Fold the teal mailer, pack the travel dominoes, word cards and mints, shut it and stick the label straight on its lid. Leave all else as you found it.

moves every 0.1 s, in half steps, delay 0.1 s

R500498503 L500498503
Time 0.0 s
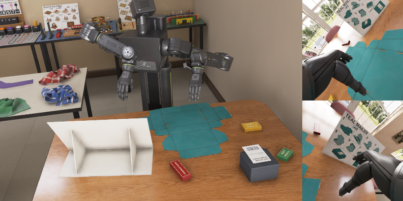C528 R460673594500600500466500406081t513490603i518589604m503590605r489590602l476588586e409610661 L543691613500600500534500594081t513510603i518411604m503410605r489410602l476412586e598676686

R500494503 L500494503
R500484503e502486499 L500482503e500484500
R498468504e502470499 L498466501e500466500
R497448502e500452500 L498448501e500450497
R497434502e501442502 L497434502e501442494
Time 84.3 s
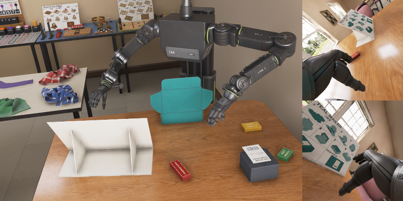C528 R419692601480582446471443423081t513490603i517589604m503590605r489590602l477586587e441668717 L561692549487599491585515551074t513504605i518418606m504417606r489417602l477417589e648624595

L422522437504506495500
L386530406504508492500
L373534396506510491500
L369532394503510490500
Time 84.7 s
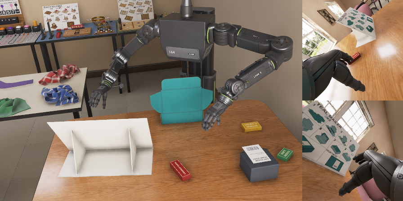C528 R419692601480582446471443423081t513490603i517589604m503590605r489590602l477586587e441668717 L552695541489599493586513549074t513504605i518418606m504417606r489417602l477417589e639627585

L369532394503510490500e340524408
L367532395503510490500
L370532395503510490500
L381528402501508492500
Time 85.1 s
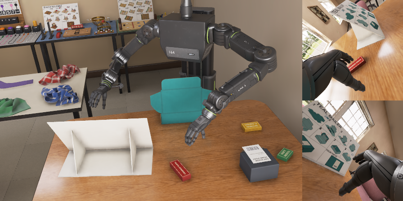C528 R419692601480582446471443423081t513490603i517589604m503590605r489590602l477586587e441668718 L529702523495600498590505544074t513504605i518418606m504417606r489417602l477417589e608633568

L397524417500506493500
L432516446499504496500
L462508473
hold
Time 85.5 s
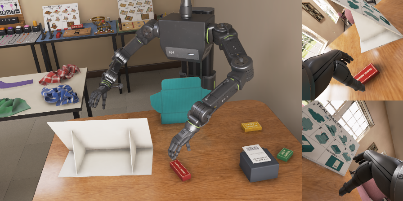C528 R418692601480582446471443423081t513490603i517589604m503590605r489590602l477586587e441668718 L515705511499600499592501540074t513504605i518418606m504417606r489417602l477417589e590638566

L499500498
hold
hold
L506536498502498499500t500496500i500503500m500504500r500504500l500504502
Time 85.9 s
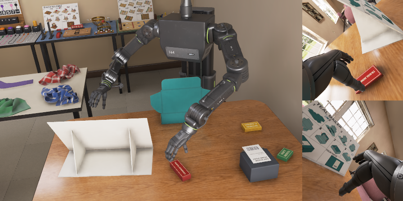C528 R419692601480582446471443423081t513490603i517589604m503590605r489590602l477586587e441668718 L513706510499600499592501540074t513504605i518418606m504417606r489417602l477417589e587639566

L509570496
L509598496502496499500m500504500r500504500l500504502
L505600496t500497500i500503500m500505500r500504500l500504502
L504582499500498500500t500497500r500504500l500505501
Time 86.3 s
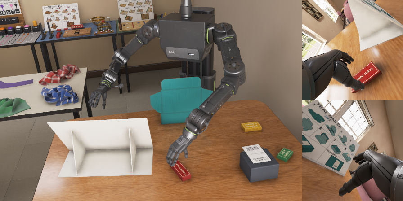C528 R418692601480582446471443423081t513490603i517589604m503590605r489590602l477586587e441668718 L514714509500600500591500541067t513500605i518421606m504421606r489421602l477421590e583644567

L504558502t500497500i500503500m500505500r500504500
L502532503t500497500i500502500m499505500r500504500l500506500
Lt500497500i500503500m499505500r500505500l500506500
Lm500505500r500505500l500506500
